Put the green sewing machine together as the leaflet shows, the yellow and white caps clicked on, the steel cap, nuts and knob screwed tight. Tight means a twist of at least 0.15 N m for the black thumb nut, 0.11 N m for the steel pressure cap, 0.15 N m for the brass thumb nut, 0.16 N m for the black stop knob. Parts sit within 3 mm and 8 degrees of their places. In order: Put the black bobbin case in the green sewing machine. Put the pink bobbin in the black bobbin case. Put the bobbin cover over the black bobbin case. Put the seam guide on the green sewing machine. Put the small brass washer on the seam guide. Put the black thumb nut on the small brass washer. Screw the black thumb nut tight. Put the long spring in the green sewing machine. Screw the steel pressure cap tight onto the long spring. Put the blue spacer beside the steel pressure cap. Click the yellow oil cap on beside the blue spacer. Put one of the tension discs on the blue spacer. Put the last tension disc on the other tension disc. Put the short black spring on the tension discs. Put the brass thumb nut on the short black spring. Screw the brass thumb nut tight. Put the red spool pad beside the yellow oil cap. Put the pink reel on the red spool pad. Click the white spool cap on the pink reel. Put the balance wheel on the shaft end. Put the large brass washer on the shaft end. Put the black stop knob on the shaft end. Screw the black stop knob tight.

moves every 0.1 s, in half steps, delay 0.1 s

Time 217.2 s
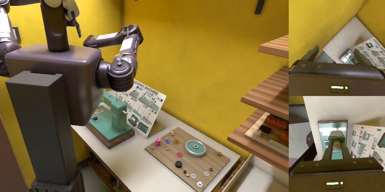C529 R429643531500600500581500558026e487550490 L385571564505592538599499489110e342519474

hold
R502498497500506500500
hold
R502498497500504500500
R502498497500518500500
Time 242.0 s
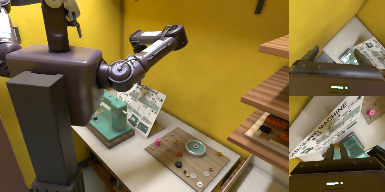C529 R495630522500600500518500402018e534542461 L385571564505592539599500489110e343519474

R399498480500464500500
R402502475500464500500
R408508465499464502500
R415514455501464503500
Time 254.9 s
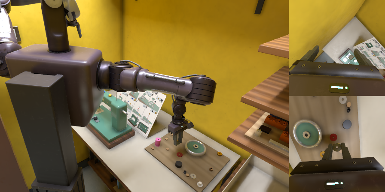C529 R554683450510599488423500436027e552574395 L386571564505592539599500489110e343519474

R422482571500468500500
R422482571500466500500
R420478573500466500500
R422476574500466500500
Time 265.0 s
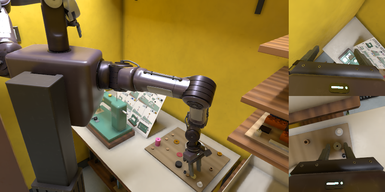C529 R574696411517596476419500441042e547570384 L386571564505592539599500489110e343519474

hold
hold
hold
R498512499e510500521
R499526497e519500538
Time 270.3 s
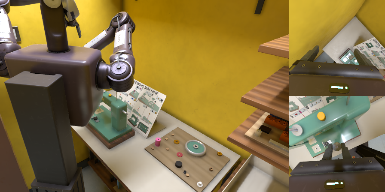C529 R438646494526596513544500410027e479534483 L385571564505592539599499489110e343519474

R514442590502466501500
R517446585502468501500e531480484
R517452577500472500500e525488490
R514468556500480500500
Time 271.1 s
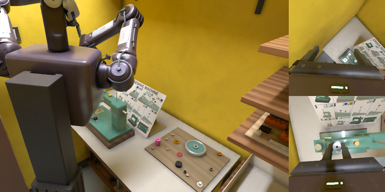C529 R442633519521596519568500427027e486528478 L385571564505592539599499489110e343519474

R502502497
hold
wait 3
R503498495
R506498494
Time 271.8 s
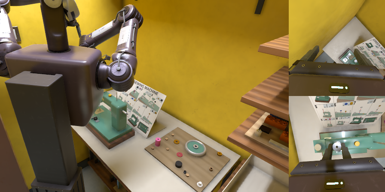C529 R442634519521596520569500427027e486528478 L385571564505592539599499489110e343519474

hold
hold
hold
R499504497
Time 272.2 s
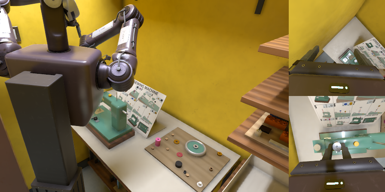C529 R443634518521596520569500427027e486528478 L385571564505592539599499489110e343519474

R498508496
R499508494
R500506496
R502506497
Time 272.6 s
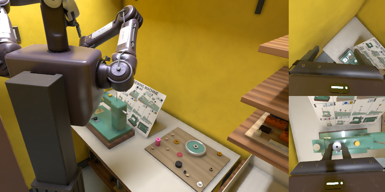C529 R442636518522596520569499427027e485529479 L385571564505592539599499489110e343519474

R503508499
R501514498
R502522497
R502526497
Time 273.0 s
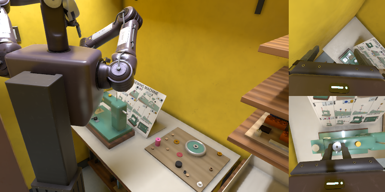C529 R442639518522596520569499427027e485531481 L385571564505592539599499489110e343519474

R501524498
R501514498
hold
R502498497
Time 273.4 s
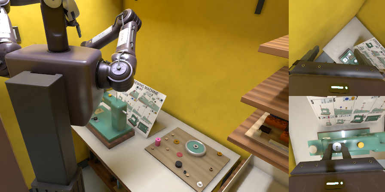C529 R442643518522596520569500427027e484533482 L385571564505592539599499489110e343519474

hold
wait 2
R501498498499500502510
hold
R502500497
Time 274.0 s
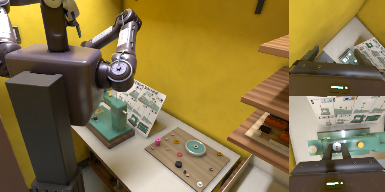C529 R442642518521596519569500427027e485533482 L385571564505592539599499489110e343519474

hold
hold
hold
R502496497
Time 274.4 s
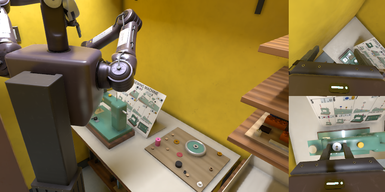C529 R442643518521596519569500427037e485533482 L385571564505592539599499489110e343519474

R501484498
R501468498
R505450496
R512440496502502501500
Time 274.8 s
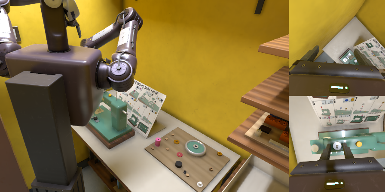C529 R442636518521596519569500427037e486530479 L385571564505592538599499489110e343519474

R534450491500508500500
R562470485497516501500
R584488480498524503500
R599502475497530505500
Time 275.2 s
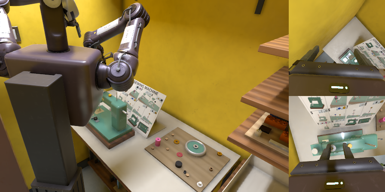C529 R454629516522596516560500420037e498526474 L385571564505592539599499489110e343519474

R604516471497532505500e580508475
R599526468497534505500
R593536467497536505500
R586546465498536503500
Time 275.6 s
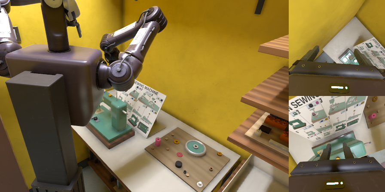C529 R474633510521597509541500409037e512528470 L385571564505592538599499489110e343519474

R581556466500536504500e572550484
R576562466498536506500e576562482
R575566465498534506500e568564479
R570568464500534504500e567570474
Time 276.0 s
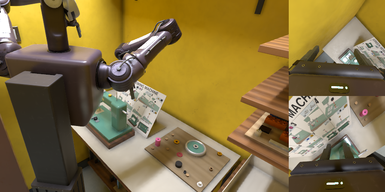C529 R491646503518598502514500401037e529538465 L385571564505592539599499489110e343519474

R566568459501534506500e568580460
R567566455501534506500e564580448
R566562449501534506500e562582433
R564556444501532506500e553580420
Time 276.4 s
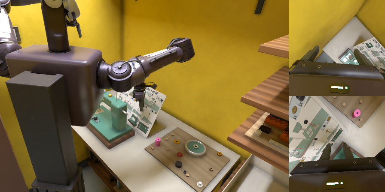C529 R507662494513599498487500401037e544555455 L385571564505592539599499489110e343519474

R566552438501530506500e544572405
R564548434502530504500e536564395
R561542427502530504500e524554387
R561536423501528503500
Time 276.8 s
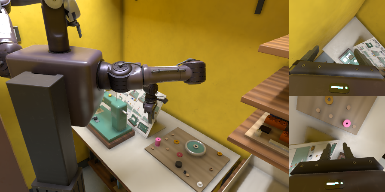C529 R523674479508600497462500408037e556574426 L386571564505592539599500489110e343519474

R559530419501524503500e500528388
R557526418502524504500e491514388
R555522414503524502500e480502390
R554518411502522501500e472500395
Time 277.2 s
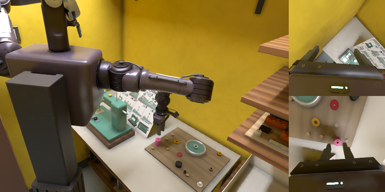C529 R537681460505600496445500417037e553578400 L386571564505592538599499489110e343519474

R550516414503520502500e464498401
R550518411502520504500e457500411
R553516410502520504500
R552516412503520502500
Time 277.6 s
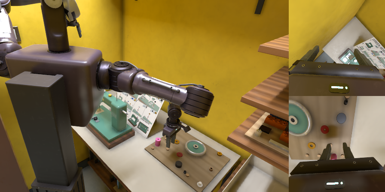C529 R547684443502600498434500425037e547578383 L386571564505592539599500489110e343519474

R552518412502522501500e461490442
R550520414502520501500
R547528423502518501500e486478484
R539538432502516501500e508466510
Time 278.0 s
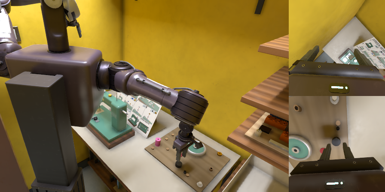C529 R559689424500600499423500436037e537576370 L386571564505592539599500489110e343519474

R525538457502510501500e520468525
R510530480e522484528
R500514496e513496518
Re506496509
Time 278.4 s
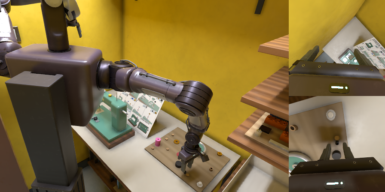C529 R564697417499600500419499441037e540570374 L386571564505592538599500489110e343519474

hold
R497498498
R497502498
R497512498e510500514
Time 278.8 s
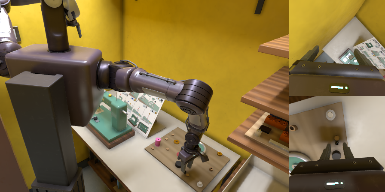C529 R563697417500600500419500441037e541569375 L385571564505592539599499489110e343519474

R496524500e521498530
R496528500e522500533
R498524499e518504528
R498512499501502498500
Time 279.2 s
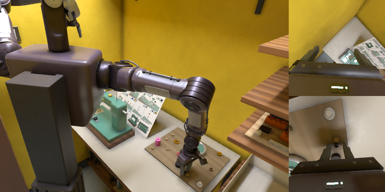C529 R563702417499600500419499441037e544569380 L386571564505592538599500489110e343519474

R497502498
hold
hold
hold
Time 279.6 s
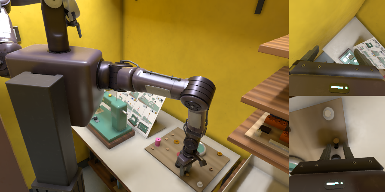C529 R563703417500600500419500442037e545569381 L385571564505592539599500489110e343519474

hold
R497500501
R496498502
hold
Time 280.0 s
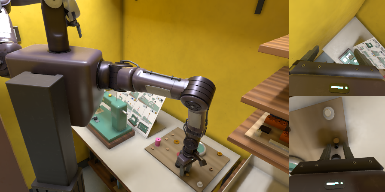C529 R563703417500600500419500442037e545570381 L386571564505592539599500489110e343519474

R497498498
hold
hold
R498498499500500500463
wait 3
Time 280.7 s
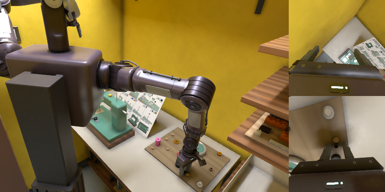C529 R563703417500600500419500442037e545570381 L386571564505592539599500489110e343519474

hold
hold
hold
hold
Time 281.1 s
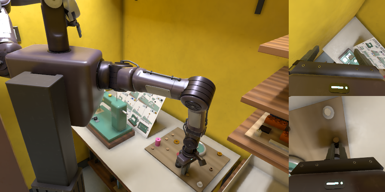C529 R563703417500600500419500442012e545570381 L386571564505592539599500489110e343519474

R499492497
R499476497e499480502
R493456503500498500500e496468500
R485436516500494500500e485466486
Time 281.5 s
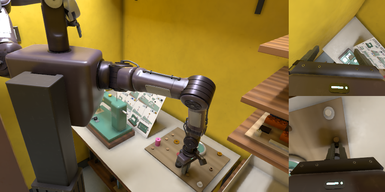C529 R563701417500600500419500442012e545567381 L386571564504592539599500489110e343519474

R474434538500488500500e485474483
R457450563500478500500e501492503
R444468580500472500500e517508525
R440480587500470500500e526518538
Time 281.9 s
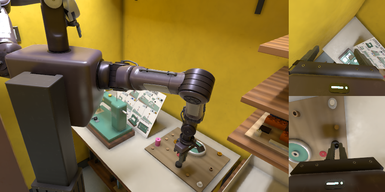C529 R556688428500600500427500432012e544562380 L385571564505592539599499489110e343519474

R439484589500470500500e531526548
R437482588500468500500
R435478584500468500500
R432474580500468500500
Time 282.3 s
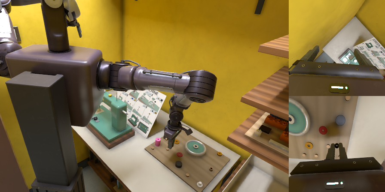C529 R542684447500600500445500416012e550568392 L386571564504592538599500489110e343519474

R431472582502468501500
R431470582502468501500
R432468580500470500500
R432466577500468500500
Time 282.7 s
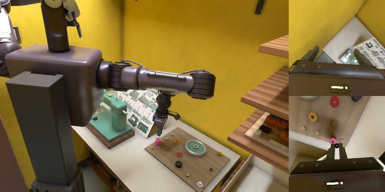C529 R527678466500600500468500405012e555574409 L385571564505592539599500489110e343519474

R430464576500468500500
R429462574500468500500
R428458572500468500500e489514610
R427456570500468500500e481500611
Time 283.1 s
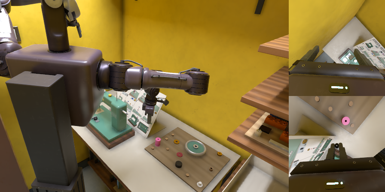C529 R514671481500600500489500401012e556579425 L386571564504592539599500489110e343519474

R427456570500468500500e471490612
R425456566500468500500e464472608 Le501500506
R422454562500468500500e455452604 Le503504507
R420452558503468499500e446440596
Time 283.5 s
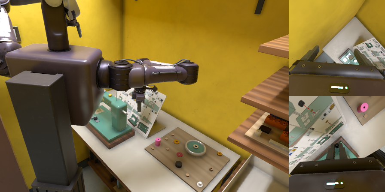C529 R498661497500600499514500401012e550576449 L386571564505592539599499489110e342518474

R416452553502468501500e438432586
R413452547500468500500e428426580
R410450540500470500500e418420569
R407450533500472500500e412418556
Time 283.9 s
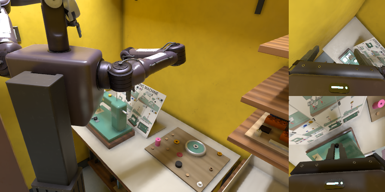C529 R480651509500600500538500407012e537561468 L385571564505592539599500489110e342519474

R406450528500472500500e412430546
R406450521502472501500e416452539
R406452514502474501500e422468533
R409456506499478502500e419460522
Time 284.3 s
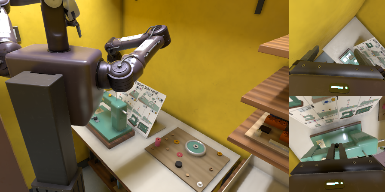C529 R456639516500600500559500419012e514544480 L385571564505592539599499489110e342519474

R423466501499482502500e428464513
R446480499502486501500
R471494498502492501500
R491504499
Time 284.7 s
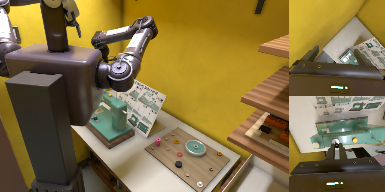C529 R441633517500600500569500427012e503539482 L385571564505592539599499489110e342519474

R501508498
hold
hold
hold
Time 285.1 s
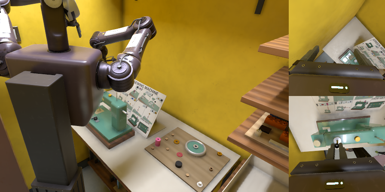C529 R441634517500600500569500427012e502540482 L385571564505592538599499489110e342519474

hold
hold
R504498498
R505498496
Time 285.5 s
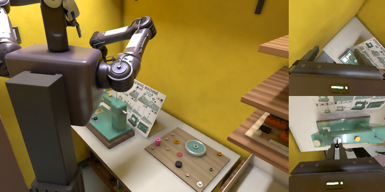C529 R441634517500600500569500427012e502539482 L385571564505592539599499489110e342519474

hold
hold
hold
R501504498
R501510498
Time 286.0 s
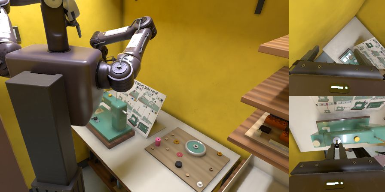C529 R441634517500600500569500427012e503540482 L385571564505592539599499489110e342519474

R502512497
R502512497
R502516497
R500520496
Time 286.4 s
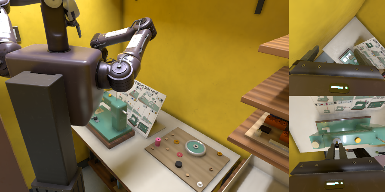C529 R441637517500600500569500427012e503541483 L385571564505592539599499489110e342519474

R499522497
R501520498
R501512498
hold
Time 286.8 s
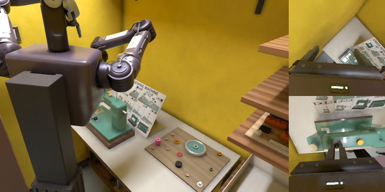C529 R441642517500600500569500427012e502543484 L385571564505592539599499489110e342519474

R502498497
hold
R502498497500500500525
hold
hold
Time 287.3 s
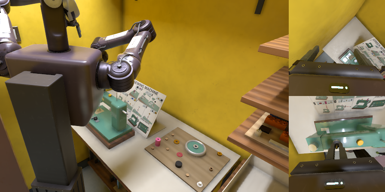C529 R441642517500600500569500427012e502543484 L385571564505592539599499489110e342519474

hold
hold
hold
R501496498
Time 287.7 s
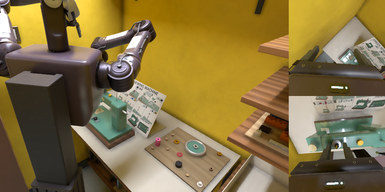C529 R441642517500600500569500427037e502543484 L385571564505592539599499489110e342519474

R501484498
R502468497
R508452495
R518446495500502500500
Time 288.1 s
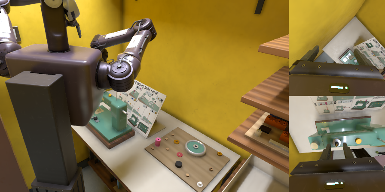C529 R442636517500600500569500427037e503540482 L385571564505592538599499489110e342519474

R546464487500506500500
R577486483500512500500
R598502477500516500500
R605514472499518502500
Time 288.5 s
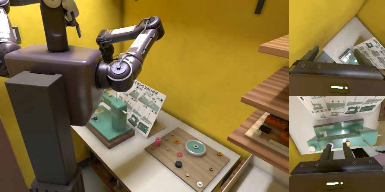C529 R453631515500600500564500423037e512538478 L385571564505592539599499489110e342519474

R604524467500520500500
R599530464500520500500e570520450
R592540459498522499500
R585548457498524499500
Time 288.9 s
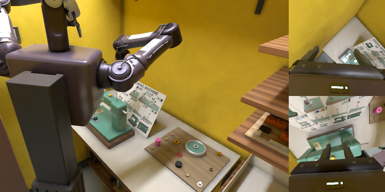C529 R476637508499600500551500414037e530542466 L385571564505592539599499489110e342519474

R575560453500524500500
R570568450501524498500
R568568449501526498500
R570564450500528500500e542560441
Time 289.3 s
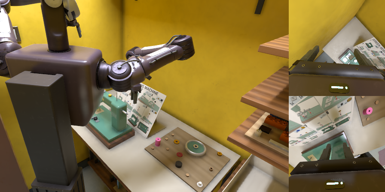C529 R493651498500600500534500406037e544552454 L385571564505592539599499489110e342519474

R573560452500528500500e545570426
R582554453500530500500e538570415
R588546454499532497500e529562410
R591540458501532498500e518554412
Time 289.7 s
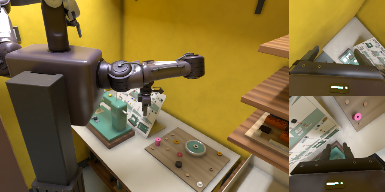C529 R511664487499600500512500401037e554567437 L385571564505592539599499489110e342519474

R592534459500532500500
R596530461500534500500
R598524465501534498500
R598522465499532497500
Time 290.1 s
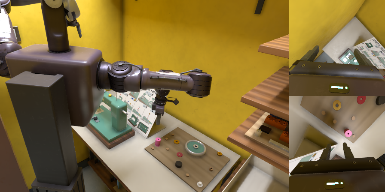C529 R532672479499600500486500401037e556577416 L386571564505592539599500489110e343519474

R598520465498532499500e496500462
R599518468500534500500e497494472
R601518467501534498500
R600518466501534498500
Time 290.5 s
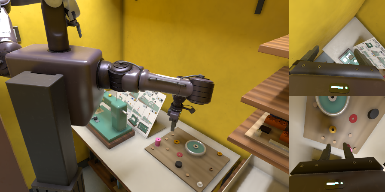C529 R555677472499600500462500408037e554578405 L386571564505592539599499489110e342519474

R599516468501534498500
R600518466500532500500
R600518466500532500500
R599518468499534497500
